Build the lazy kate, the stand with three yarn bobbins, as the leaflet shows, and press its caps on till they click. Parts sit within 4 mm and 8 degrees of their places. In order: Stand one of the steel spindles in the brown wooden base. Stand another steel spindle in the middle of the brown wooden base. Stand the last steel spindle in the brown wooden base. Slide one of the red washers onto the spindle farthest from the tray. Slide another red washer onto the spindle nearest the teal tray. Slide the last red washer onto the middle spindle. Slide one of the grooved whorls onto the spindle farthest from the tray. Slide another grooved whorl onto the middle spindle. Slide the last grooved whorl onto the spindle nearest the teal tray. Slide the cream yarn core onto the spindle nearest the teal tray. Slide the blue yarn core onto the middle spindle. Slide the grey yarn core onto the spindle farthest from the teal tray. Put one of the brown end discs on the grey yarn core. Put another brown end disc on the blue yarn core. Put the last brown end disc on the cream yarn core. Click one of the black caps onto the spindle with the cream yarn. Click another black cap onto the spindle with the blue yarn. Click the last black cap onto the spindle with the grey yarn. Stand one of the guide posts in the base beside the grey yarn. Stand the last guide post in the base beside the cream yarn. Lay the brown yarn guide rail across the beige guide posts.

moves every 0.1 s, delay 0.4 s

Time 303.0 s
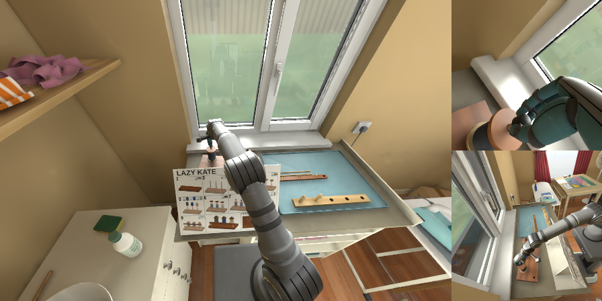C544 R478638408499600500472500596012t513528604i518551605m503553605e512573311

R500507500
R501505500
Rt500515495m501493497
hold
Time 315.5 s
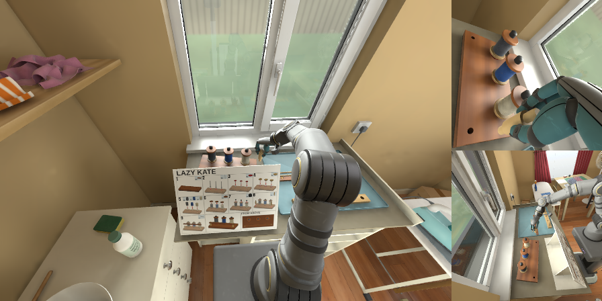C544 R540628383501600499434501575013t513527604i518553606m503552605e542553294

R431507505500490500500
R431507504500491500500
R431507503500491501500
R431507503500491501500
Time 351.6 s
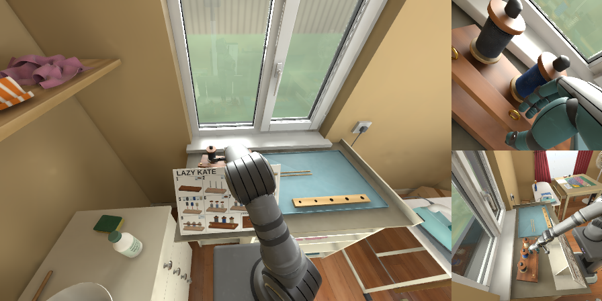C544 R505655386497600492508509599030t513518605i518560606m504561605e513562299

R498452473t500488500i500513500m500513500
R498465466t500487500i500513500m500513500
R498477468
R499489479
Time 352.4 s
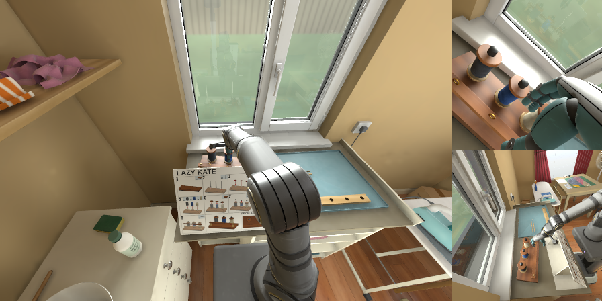C544 R504626376497600492508508599056t513505605i518574606m504574605e523551282

hold
hold
hold
hold
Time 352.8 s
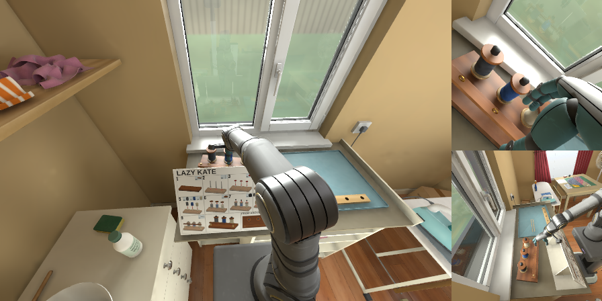C544 R504625373497600492509508599059t513503605i518575606m504576605e525550280

hold
hold
hold
hold
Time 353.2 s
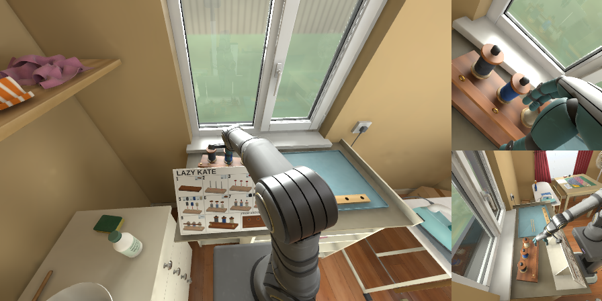C544 R504625373497600492509509599060t513503605i518575606m504576605e524550280

hold
hold
hold
hold
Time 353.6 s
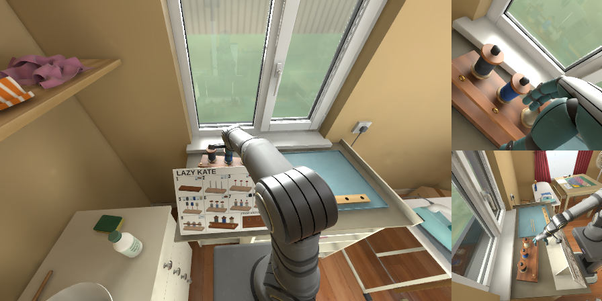C544 R504625373497600492509509599060t513503605i518575606m504576605e524550280

done
